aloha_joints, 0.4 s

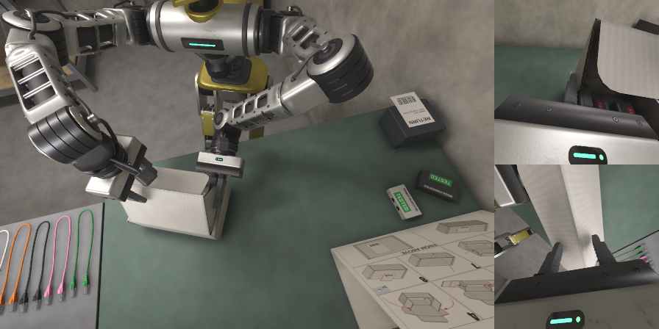R joints 120 7 -109 61 -57 93 -41, 509 -32 199, 0 0 -100, 100 1 0, 56. L joints 118 23 -135 129 -165 83 130, 509 107 119, 97 -1 -24, -1 -100 -1, 2. Torso joints 354. Base. Camera 612 254 641, -38 -15 -91, -19 98 -8
[2.066, 0.408, -2.358, 2.246, -2.873, 1.453, 2.269, 0.02, 2.101, 0.119, -1.909, 1.059, -0.988, 1.619, -0.714, 0.51, 0.354, 0.000, 0.000, 0.000]

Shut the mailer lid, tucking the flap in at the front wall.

[2.068, 0.405, -2.356, 2.239, -2.858, 1.446, 2.260, 0.20, 2.072, 0.119, -1.918, 1.058, -1.005, 1.590, -0.719, 0.39, 0.354, 0.000, 0.000, 0.000]
